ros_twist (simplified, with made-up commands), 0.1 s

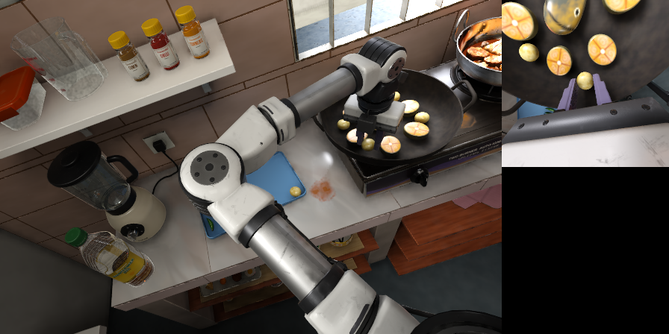R 684 -163 819, 0 0 -100, -76 -65 0, 29. Base. Camera 288 102 1382, 62 3 -78, -25 -94 -24

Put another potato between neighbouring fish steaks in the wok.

twist: {linear: {x: 0.011, y: 0.002, z: -0.073}, angular: {x: 0.00, y: 0.00, z: 0.00}}
gripper: {position: 0.024}
cmd_vel: {linear: {x: 0.000, y: 0.000}, angular: {z: 0.00}}
